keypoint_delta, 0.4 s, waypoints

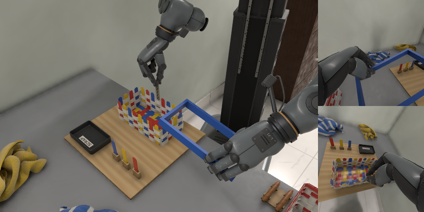R -32 509 745, 15 97 -17, -98 12 -18, 0, tips 16 38 123, 24 49 125, 6 44 66, -13 41 58. L 101 477 395, -53 81 25, 66 21 72, 0, tips 17 -42 122, 25 -60 124, 6 -59 124, -13 -57 121. Camera 657, -3 64 77, 100 4 0

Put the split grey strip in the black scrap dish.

R459465485472506506472502506t502509497i499492496m500501498r500502498 L500500500497499497503500503t506465479i498527487m500513494r500505498
